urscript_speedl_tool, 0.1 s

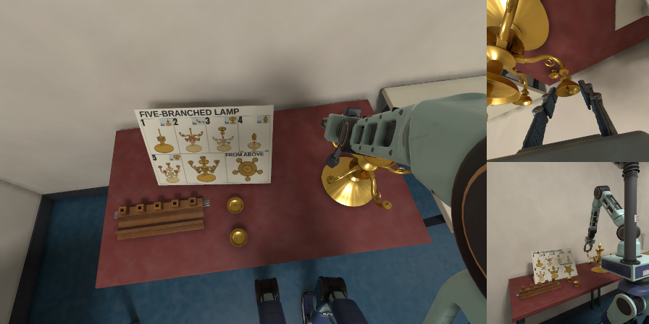R 257 581 392, 19 76 62, -97 4 24, 52. Base. Camera 814, -4 90 43, 100 4 0

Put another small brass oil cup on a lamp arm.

speedl(in_tool([0.015, 0.001, 0.020, 0.00, 0.00, 0.00]), a=5)
rq_move(175)
set_base([0.000, 0.000, 0.00])
